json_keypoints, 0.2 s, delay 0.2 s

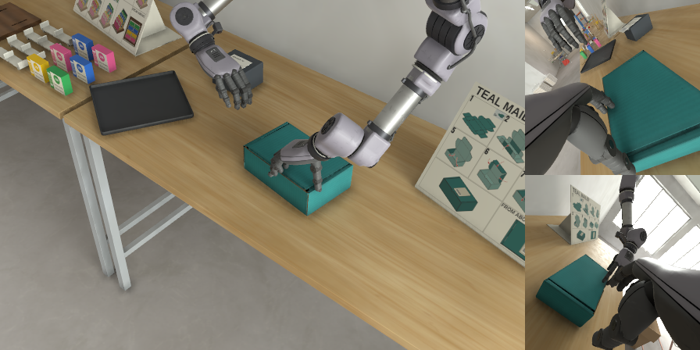R 154 -205 1013, -5 25 -97, -22 94 25, 78, tips 15 0 124, 25 93 125, 5 93 126, -15 93 122, -38 92 108. L 109 37 913, 1 -2 -100, -31 95 -2, 92, tips 15 7 125, 25 -100 125, 5 -100 125, -16 -100 122, -38 -95 107. Base. Camera 757 937 1915, -38 -64 -67, -86 51 0
{"right": {"points": [160.4, -234.7, 1129.2, 165.4, -250.5, 1000.7, 143.6, -158.7, 1025.6], "thumb": [14.9, 0.3, 124.1], "index": [24.7, 92.8, 125.1], "middle": [5.0, 93.1, 125.6], "ring": [-15.0, 93.4, 121.5], "little": [-37.6, 92.2, 107.9]}, "left": {"points": [108.4, 39.4, 1032.9, 91.5, 90.1, 911.7, 126.6, -16.2, 914.1], "thumb": [15.0, 7.0, 124.6], "index": [25.4, -99.8, 125.2], "middle": [5.0, -100.1, 125.3], "ring": [-15.6, -100.3, 121.8], "little": [-38.3, -95.4, 106.6]}, "base": [0.0, 0.0, 0.000]}

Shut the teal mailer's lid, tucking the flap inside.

{"right": {"points": [160.2, -234.8, 1128.8, 165.1, -250.5, 1000.4, 143.4, -159.0, 1025.2], "thumb": [15.0, 0.3, 124.1], "ring": [-14.5, 93.1, 121.4], "little": [-37.6, 92.7, 107.5]}, "left": {"points": [110.4, 32.4, 1029.8, 91.7, 89.8, 912.1, 126.8, -16.0, 907.7], "thumb": [14.9, 6.9, 124.6], "index": [25.3, -100.3, 124.9], "middle": [5.0, -100.2, 125.0], "ring": [-15.9, -100.4, 121.7], "little": [-38.6, -97.6, 105.8]}, "base": [0.1, 0.0, 0.000]}
